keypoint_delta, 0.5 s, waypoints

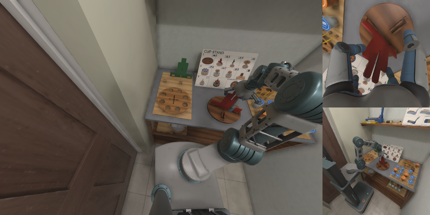R 491 561 454, 15 94 31, -91 1 41, 83, tips 0 -50 157, 98 0 156, 0 52 158, -98 0 156. Base. Camera 731, 0 84 55, 100 0 0

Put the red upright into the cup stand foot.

R505502497500503500492499504t500498500i500500500m500502500r500500500 B500500500
